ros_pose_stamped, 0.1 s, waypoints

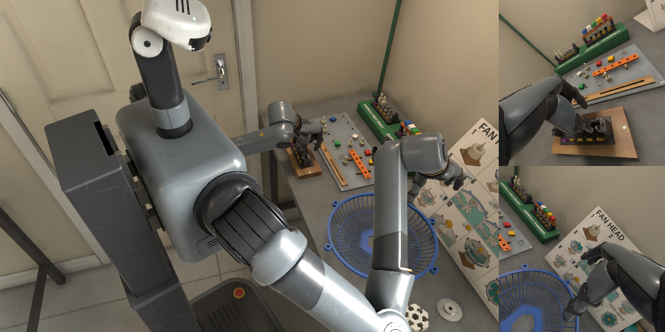R 559 -232 194, 0 0 -100, 100 0 0, 96, tips 17 -13 122, 29 106 123, 6 107 125, -18 107 121. L 507 156 54, 5 -1 -100, -99 -9 -5, 7, tips 16 -30 124, 25 -63 125, 6 -44 74, -13 -40 66. Base. Camera -69 -530 897, 31 62 -72, 86 -51 -7
right_pose: {position: {x: 0.5588, y: -0.2325, z: 0.1941}, orientation: {x: 0.707, y: 0.707, z: 0.000, w: 0.000}}
right_gripper: {position: 0.0960}
right_thumb: {thumb_x: 0.0168, thumb_y: -0.0127, thumb_z: 0.1219}
right_index: {index_x: 0.0291, index_y: 0.1060, index_z: 0.1235}
right_middle: {middle_x: 0.0056, middle_y: 0.1070, middle_z: 0.1246}
right_ring: {ring_x: -0.0180, ring_y: 0.1068, ring_z: 0.1211}
left_pose: {position: {x: 0.5065, y: 0.1559, z: 0.0541}, orientation: {x: -0.737, y: 0.676, z: -0.022, w: 0.014}}
left_gripper: {position: 0.0072}
left_thumb: {thumb_x: 0.0163, thumb_y: -0.0298, thumb_z: 0.1237}
left_index: {index_x: 0.0250, index_y: -0.0632, index_z: 0.1252}
left_middle: {middle_x: 0.0056, middle_y: -0.0439, middle_z: 0.0738}
left_ring: {ring_x: -0.0131, ring_y: -0.0404, ring_z: 0.0656}
base: {forward: 0.0000, left: 0.0000, turn_left: 0.000}

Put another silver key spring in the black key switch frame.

right_pose: {position: {x: 0.5598, y: -0.2322, z: 0.1933}, orientation: {x: 0.707, y: 0.707, z: 0.000, w: 0.000}}
left_pose: {position: {x: 0.5692, y: 0.1235, z: 0.0481}, orientation: {x: -0.756, y: 0.654, z: -0.020, w: 0.014}}
left_gripper: {position: 0.0080}
left_thumb: {thumb_x: 0.0162, thumb_y: -0.0298, thumb_z: 0.1237}
left_index: {index_x: 0.0249, index_y: -0.0640, index_z: 0.1252}
left_middle: {middle_x: 0.0056, middle_y: -0.0440, middle_z: 0.0750}
left_ring: {ring_x: -0.0132, ring_y: -0.0405, ring_z: 0.0667}
